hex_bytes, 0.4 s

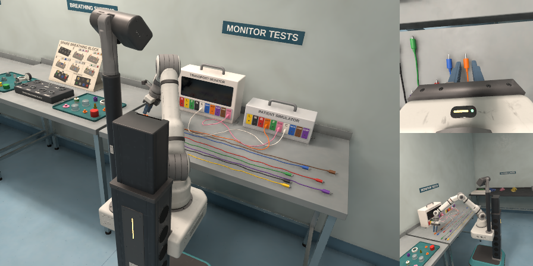R -257 699 1522, -38 91 17, 41 1 91, 25. Base. Camera 1557, 3 47 88, 100 -7 0

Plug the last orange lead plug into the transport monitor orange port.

79B7FA8DB800800800C67800800800
